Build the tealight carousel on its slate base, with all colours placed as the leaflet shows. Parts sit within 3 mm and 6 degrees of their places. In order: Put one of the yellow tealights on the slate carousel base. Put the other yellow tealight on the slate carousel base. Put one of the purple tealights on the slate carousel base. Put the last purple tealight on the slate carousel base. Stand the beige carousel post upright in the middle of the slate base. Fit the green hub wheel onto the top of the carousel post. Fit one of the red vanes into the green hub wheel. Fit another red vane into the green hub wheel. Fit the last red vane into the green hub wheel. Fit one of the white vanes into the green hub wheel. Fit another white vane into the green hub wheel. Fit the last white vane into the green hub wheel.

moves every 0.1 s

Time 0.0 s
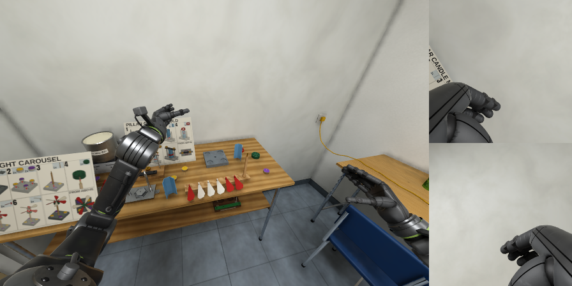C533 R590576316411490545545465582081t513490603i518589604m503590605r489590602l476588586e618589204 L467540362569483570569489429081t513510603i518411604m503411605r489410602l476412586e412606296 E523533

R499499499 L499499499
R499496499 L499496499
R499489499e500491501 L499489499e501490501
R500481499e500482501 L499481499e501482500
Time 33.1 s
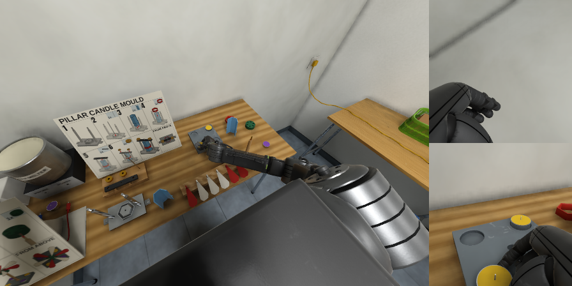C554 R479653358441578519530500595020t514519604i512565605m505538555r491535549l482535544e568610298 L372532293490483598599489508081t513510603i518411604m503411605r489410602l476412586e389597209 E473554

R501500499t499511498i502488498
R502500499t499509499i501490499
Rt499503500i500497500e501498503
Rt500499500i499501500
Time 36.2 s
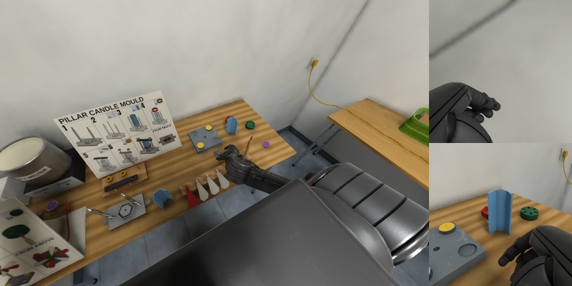C554 R509637333450578537560501580035t513506605i513572605m505537562r492534556l482533550e586612268 L372531293490483598599489508081t513510603i518411604m503411605r489410602l476412586e389597210 E473554

R570502476500523499500e506495413
R571502489501522499500e497493422
R572502502500522498500e486497434
R570502515501522498500e474505451
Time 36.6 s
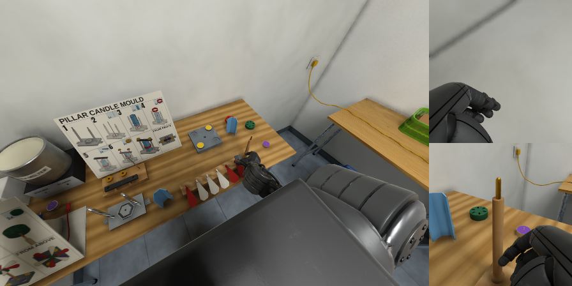C554 R531637329460578547578501563035t513506605i513572605m505537562r492534556l482533550e587610243 L372531293490483598599489508081t513510603i518411604m503411605r489410602l476412586e389597210 E473554

R568501526500522499500e465514471
R564502534500522499500e461521492
R561504540500522499500e464523511
R557509543500521499500
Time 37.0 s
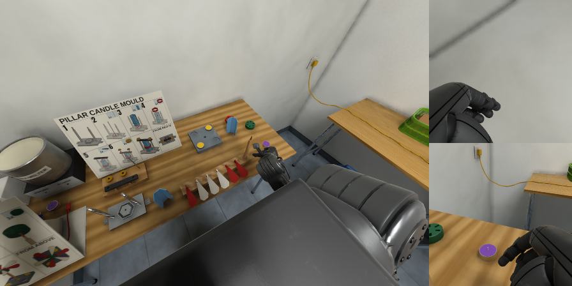C554 R553637339473579555590501543035t513506605i513572605m505537562r492534556l482533550e576615237 L372531293490483598599489508081t513510603i518411604m503411605r489410602l476412586e389597210 E473554

R554515545500520499500
R547522541500517500500
R536527535500513499500e491509531
R523527524501508499500e494506522
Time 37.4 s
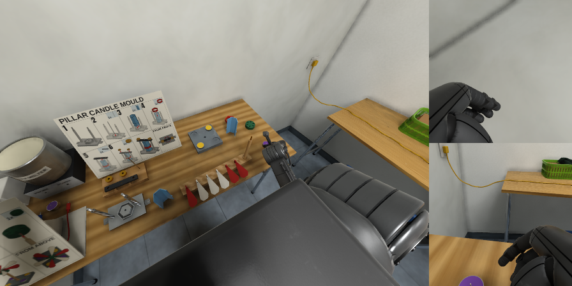C554 R568644353484579559597501525035t513506605i513572605m505537562r492534556l482533550e571620248 L372532293490483598599489508081t513510603i518411604m503411605r489410602l476412586e389597210 E473554

R512522514e496503514
R505514507500502500500
hold
hold
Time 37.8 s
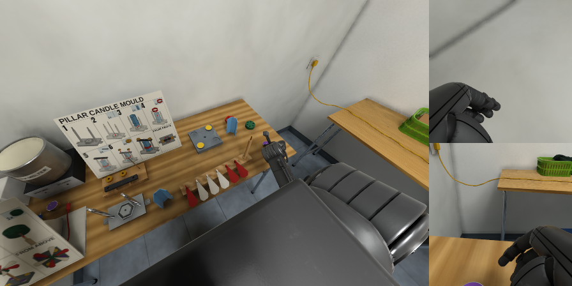C554 R571649357486579560598500522035t513506605i513572605m505537562r492534556l482533550e570621252 L372531293490483598599489508081t513510603i518411604m503411605r489410602l476412586e389597210 E473554

hold
hold
R499503501
R498506503
R496513507501500500500
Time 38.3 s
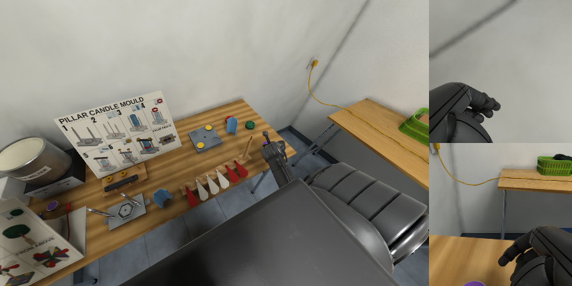C554 R571650358487579560598500522035t513506605i513572605m505537562r492534556l482533550e570621252 L372531293490483598599489508081t513510603i518411604m503411605r489410602l476412586e389597210 E473554

R495518511
R495519513
R496517512t500502500i500498500
R498512509t500505500i500496500
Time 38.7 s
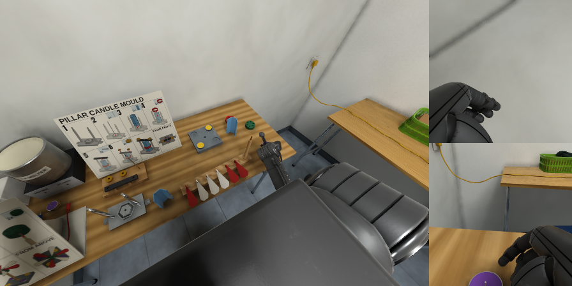C554 R569656362487579560598500522035t513507605i513572605m505537562r492534556l482533550e567622256 L372532293490483598599489508081t513510603i518411604m503411605r489410602l476412586e389597210 E473554

R499508505i500496500
Rt500504500i500495500
Rt500504500i500495500
Ri500495500
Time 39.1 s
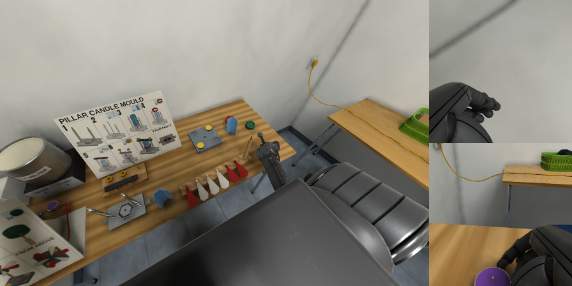C554 R569658363487579560598500522027t513512605i513566606m505537562r492534556l482533550e566623257 L372531293490483598599489508081t513510603i518411604m503411605r489410602l476412586e389597210 E473554

Rt500504500i500495500
Rt500504500i500495500
Rt500505500i500495500
Rt500502499i500497499
Rt500507499i500493499m500500499r500500499l500500499
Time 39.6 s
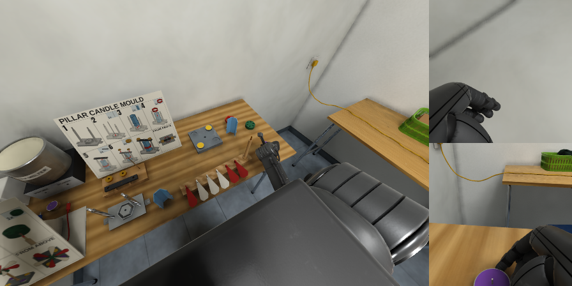C554 R569658363487579560598500522022t513514605i513562605m505537562r492534556l482533550e566623257 L372532293490483598599489508081t513510603i518411604m503411605r489410602l476412586e389597210 E473554

Rt501511498i501489498m500500497r500500497l500500498
Rt501513498i501488498l501500498
R501499499t501512498m500500497l501500498
R500496499t501511498i501490498m500500497r500500498l501501498
R500489499t500510499r500500498
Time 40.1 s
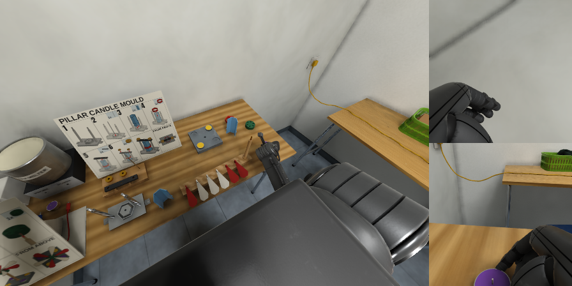C554 R569658363487579560598500522021t513515604i513561606m505537558r492534553l483533547e566623257 L372532293490483598599489508081t513510603i518411604m503411605r489410602l476412586e389597210 E473554

R500478500t500509499i501491498m500500497r500500498l500500498e506498502
R499464502500499500500r500500498l500500498e510497505
R496448505500497500500t501509499i501492499m500500498r500500498e513495510
R490438510500494500500m500501498r500501498e510496518
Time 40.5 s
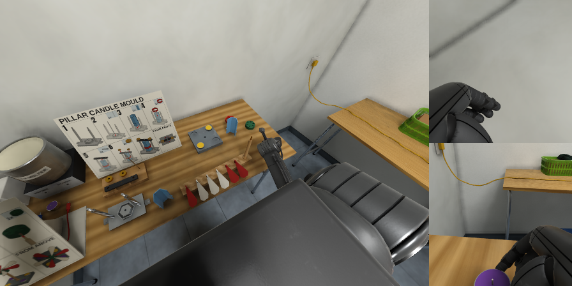C554 R568648364486579560597500522021t512515605i513561605m505537555r492534550l482534545e568622258 L372531293490483598599489508081t513510603i518411604m503411605r489410602l476412586e389597210 E473554

R484435517500490500500t501508499l500501499e496500526
R477440525500488500500e476506535
R469450534500487500500r500501499e457508543
R461463541500487500500t500508499i501492498m500500501e447505547
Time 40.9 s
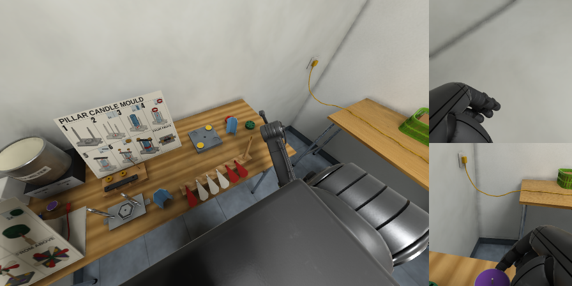C554 R561628371479579558594500534021t513515605i513561606m505538554r492535549l482535544e563623268 L372531293490483598599489508081t513510603i518411604m503411605r489410602l476412586e388597210 E473554

R455476547501487500500e454499548
R450487549501486500500
R448495548501486500500
R444500542501486500500
